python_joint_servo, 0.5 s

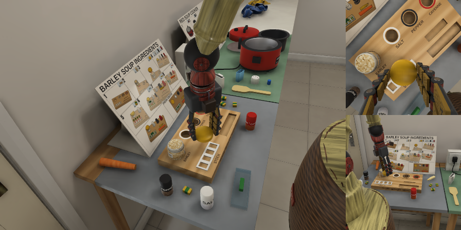R joints 6 30 -4 132 -22 20 -116, 477 -85 118, 2 -13 -99, -76 -65 7, 58. Torso joints 259. Camera 343 437 618, 32 -72 -62, -94 -34 -9
arm.servo_j([0.112, 0.528, -0.062, 2.305, -0.383, 0.352, -2.031])
arm.gripper.move(0.058)
torso.move(0.259)

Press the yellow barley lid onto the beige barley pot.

arm.servo_j([0.084, 0.669, -0.100, 2.076, -0.009, 0.499, -2.353])
arm.gripper.move(0.049)
